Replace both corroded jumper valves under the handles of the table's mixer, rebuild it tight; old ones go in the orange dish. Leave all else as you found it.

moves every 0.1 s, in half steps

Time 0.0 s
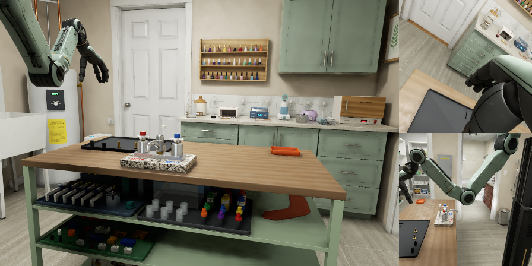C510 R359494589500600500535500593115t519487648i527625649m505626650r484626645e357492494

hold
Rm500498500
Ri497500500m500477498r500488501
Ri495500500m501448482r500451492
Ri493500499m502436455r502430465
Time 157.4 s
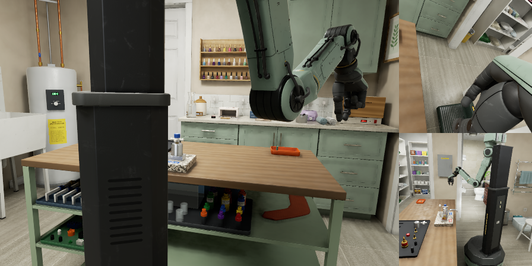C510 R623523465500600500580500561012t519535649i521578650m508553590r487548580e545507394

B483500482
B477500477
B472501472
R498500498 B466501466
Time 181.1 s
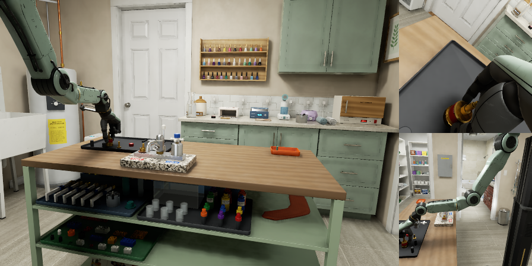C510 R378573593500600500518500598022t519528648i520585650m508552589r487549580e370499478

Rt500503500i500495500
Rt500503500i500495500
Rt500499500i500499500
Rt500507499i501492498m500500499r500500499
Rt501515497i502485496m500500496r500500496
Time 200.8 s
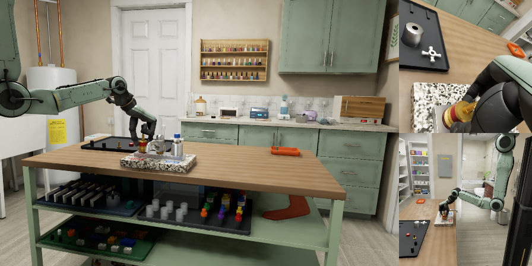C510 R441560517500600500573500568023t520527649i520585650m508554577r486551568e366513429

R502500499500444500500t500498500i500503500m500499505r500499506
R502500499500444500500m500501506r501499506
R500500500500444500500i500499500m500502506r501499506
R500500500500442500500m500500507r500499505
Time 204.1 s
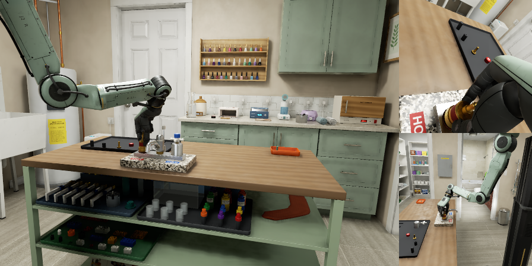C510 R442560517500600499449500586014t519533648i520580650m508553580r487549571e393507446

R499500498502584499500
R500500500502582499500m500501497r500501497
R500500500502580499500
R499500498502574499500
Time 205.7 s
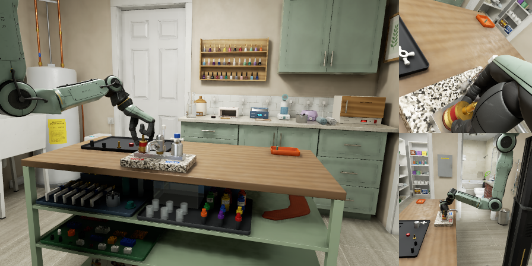C510 R442560517500600500596500528015t520532649i520579650m508554576r487551567e368513432

R500500500500502500500t501513497i502485496
Rt501508498i501490497r500501500
Rt501505499i501494499
R499500498500498500500t500502500i500497500r499500500
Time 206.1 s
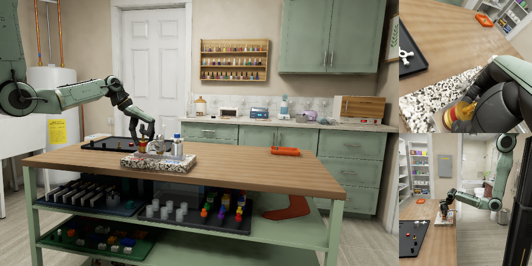C510 R442560517500600500596500528016t520531649i520580650m508554576r487552567e368513432

R499500498500496500500t500501500i500500501r500499500
R500500500500490500500t500500499i500500499
R500500500500484500500t500500499i500500499
R500500500500470500500t500499500i500500499
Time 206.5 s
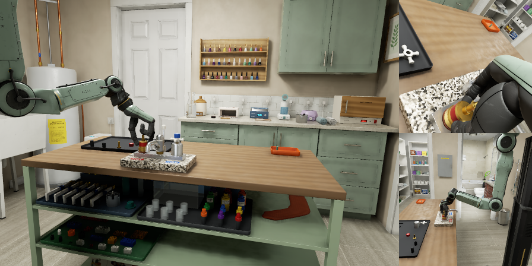C510 R442560517500600500593500538018t520531648i520581650m508554576r487551567e368513431

R500500500500454500500t500498500i500502500
R499500498500446500500t499494501i499506500m500499503r500499502
R500500500500446500500i499507500m500499507r500499506
R500498500502446499500t500497500i500504500m500500507r500497508
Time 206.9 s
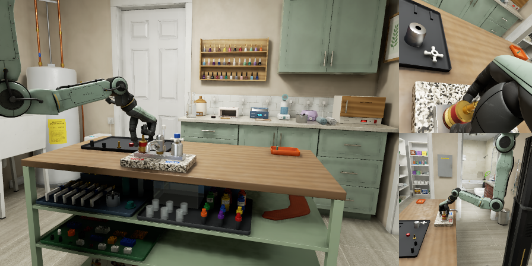C510 R442560517500600500571500571026t519525649i519588650m508553580r487550571e366513429

R501498502502446499500i500501500m500499504r500498508
R502500499500444500500i500499500m500500504r500499506
R502500499500444500500m500500505r500500504
R500500500500444500500m500500505
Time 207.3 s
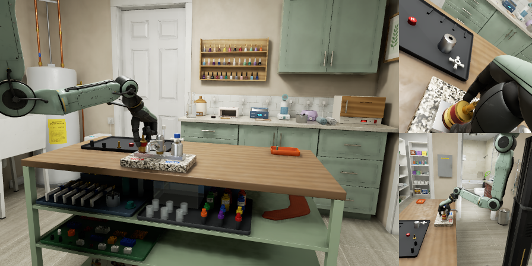C510 R442560517501600500535500594025t520526648i519588650m508552586r487548579e369513431

R500500500500438500500
R500500500498432501500m500500503r500500501
R500502500498428501500
R500502500500424500500m500501503
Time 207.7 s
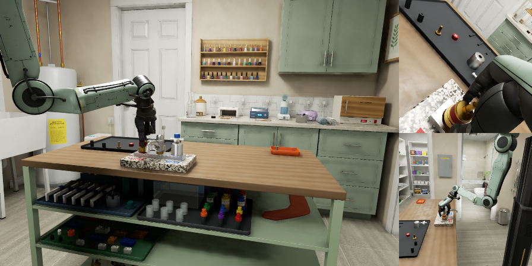C510 R442560517500600500484500599025t520526648i519588650m508552588r487548580e379511438

R500502500500420500500
R498502501498414501500
R498502501497410500500m499501503
R498502501499410498500
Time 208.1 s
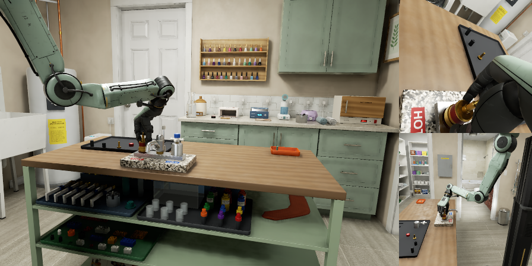C510 R442560517500600500433500574025t520526648i519588650m508552589r487548580e396506448

R497502500500422500500
R497500500498456501500
hold
hold
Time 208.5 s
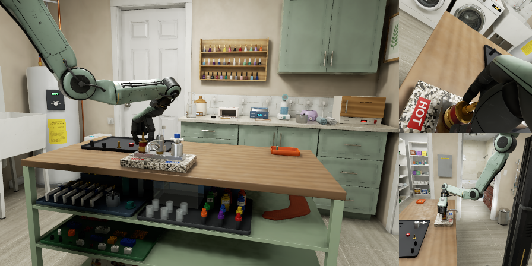C510 R441560517499600500411500545025t520526648i520588650m507552591r487548580e403501456

hold
Rt500502500i500497500m500500499
Rt500504500i501494500
Rt500504500
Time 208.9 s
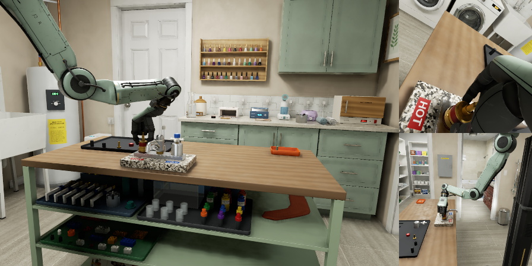C510 R441560517500600500411500545021t520528648i520584650m507553590r487548580e403501456

R500500497502500499500t500504500i501494500
Rt500503500i500494500
Rt500503500i500494500
Rt500499500i500497499
Rt500505499i501492498m501500498r500500499
Rt501511497i502487496m501499496r500500496
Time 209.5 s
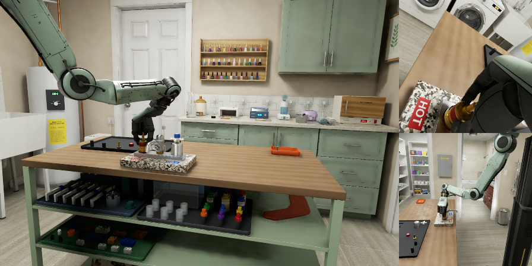C510 R441560517500600500411500545017t520530649i521580650m508553590r487548580e403501456

Rt501515496i502484495
R502498499500506500500m500500496r500500496
R500498497500524500500i502485496m500500496r500500497
R502498496502544499500t501515497m500500496r500500497
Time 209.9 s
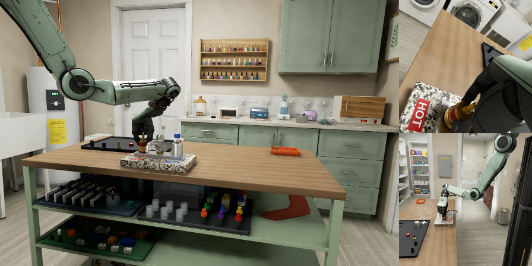C510 R441560517500600499414500551015t519532648i521579650m508553585r487548575e402502455

R502498499502564499500m500500496r500500497
R502498499502578499500t502514497i502484496m500500496r500501497
R502498499502584499500
R502500499502586499500m500500496r500501497
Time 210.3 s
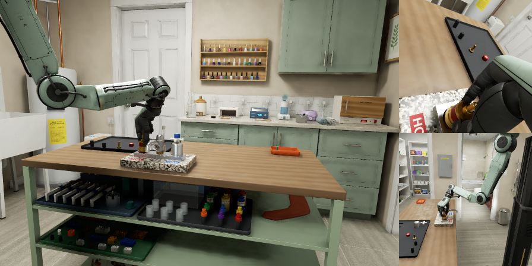C510 R441560517500600500446500584015t519533648i521579650m508553581r487549571e390508444

R502500499502584499500
R500498497502580499500
R502498499502574499500m500501497r500502498
R502500499502568499500
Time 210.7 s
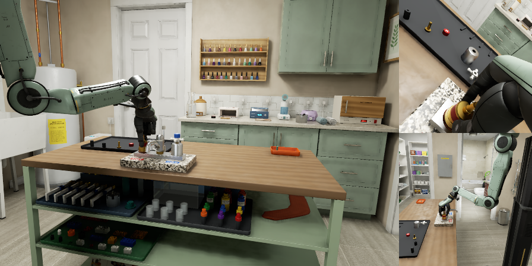C510 R442560517499600500510500599015t519533648i521579650m508553577r487550568e375512435

R499498498500564497500
R499498498499560498500
R502500499500556500500
R502500499502556499500
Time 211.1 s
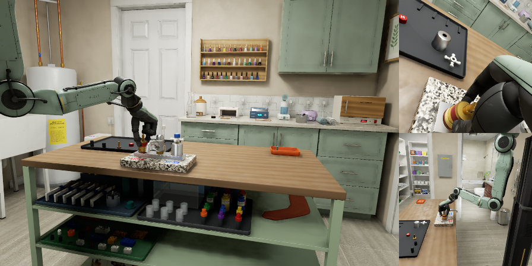C510 R442560517499600500553500585015t519532648i521579650m508554576r487551567e368513430

R499498498500556497500
R499500498499554498500
R500500500498554501500
R500500500498556501500
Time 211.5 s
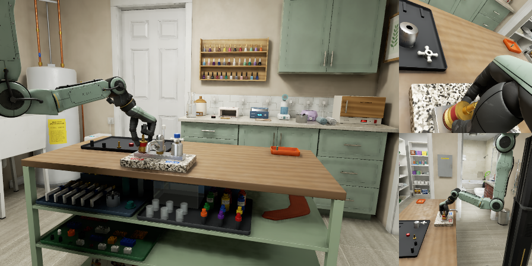C510 R442560517500600500583500556015t519532648i521579650m508554576r487551567e366513429

R499500498500556500500
R499500498500544500500
R500500500500522500500
Rt502511497i502486496
